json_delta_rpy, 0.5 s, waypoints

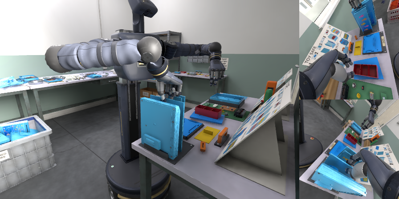R 496 -153 196, -1 4 -100, -23 97 4, 0, tips 15 40 124, 24 53 125, 6 53 125, -10 40 64, -21 39 58. L 402 277 208, -1 0 -100, -72 70 1, 19, tips 15 -29 124, 24 -64 125, 6 -64 125, -10 -40 66, -21 -39 59. Base. Camera 914 -519 381, -79 54 -30, 57 82 -1

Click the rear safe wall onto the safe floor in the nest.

{"right": {"position": {"x": 0.3, "y": 0.1, "z": 38.2}, "thumb": {"thumb_x": 7.0, "thumb_y": 42.0, "thumb_z": -27.0}, "index": {"index_x": -6.0, "index_y": -22.0, "index_z": -12.0}, "middle": {"middle_x": -2.0, "middle_y": -22.0, "middle_z": -14.0}, "ring": {"ring_x": 0.1, "ring_y": -0.1, "ring_z": -5.7}, "little": {"little_x": 0.1, "little_y": 1.1, "little_z": -4.1}}, "left": {"position": {"x": -0.2, "y": -0.2, "z": 0.2}, "thumb": {"thumb_x": 0.1, "thumb_y": -0.1, "thumb_z": 0.0}, "index": {"index_x": 0.1, "index_y": -0.6, "index_z": 0.1}, "middle": {"middle_x": 0.0, "middle_y": -0.2, "middle_z": 0.1}, "ring": {"ring_x": -0.1, "ring_y": -0.1, "ring_z": -0.8}, "little": {"little_x": -0.5, "little_y": 0.0, "little_z": -0.1}}}
